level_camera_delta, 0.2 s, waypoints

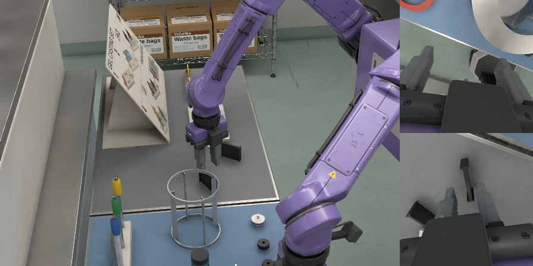R -17 965 1280, 0 100 0, -84 0 -54, 32. L 131 820 684, 0 100 0, -30 0 95, 94. Base. Camera 1046, -2 56 83, 100 4 0

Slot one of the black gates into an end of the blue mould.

R500501500500500500500 L500500500 B500500500
